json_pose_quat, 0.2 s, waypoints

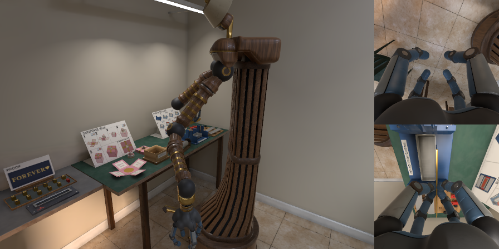R 288 -633 189, 1 -1 -100, 23 -97 1, 4, tips 0 -11 178, 13 0 177, 1 12 177, -11 -1 178. L 257 739 -3, 0 0 -100, 52 -86 0, 59, tips 0 40 179, 39 0 179, 0 -39 179, -39 0 179. Base. Camera 190 1549 826, 8 -95 -30, -100 -8 0
{"right": {"position": [0.288, -0.633, 0.189], "rotation": [0.006, 0.993, 0.115, 0.002], "gripper": 0.004, "thumb": [0.000, -0.011, 0.178], "index": [0.013, 0.000, 0.177], "middle": [0.001, 0.012, 0.177], "ring": [-0.011, -0.001, 0.178]}, "left": {"position": [0.257, 0.739, -0.003], "rotation": [0.001, 0.964, 0.268, -0.001], "gripper": 0.059, "thumb": [0.000, 0.040, 0.179], "index": [0.039, 0.000, 0.179], "middle": [0.000, -0.039, 0.179], "ring": [-0.039, 0.000, 0.179]}, "base": [0.000, 0.000, 0.000]}

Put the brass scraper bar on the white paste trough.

{"right": {"position": [0.306, -0.593, 0.184], "rotation": [0.000, 0.994, 0.113, 0.002], "gripper": 0.000, "thumb": [0.000, 0.000, 0.171], "index": [-0.001, -0.005, 0.169], "middle": [-0.003, -0.001, 0.169], "ring": [0.006, 0.000, 0.168]}, "left": {"rotation": [0.002, 0.964, 0.268, -0.002], "thumb": [0.000, 0.040, 0.178], "index": [0.040, 0.000, 0.178], "middle": [0.000, -0.039, 0.178], "ring": [-0.040, 0.000, 0.178]}}
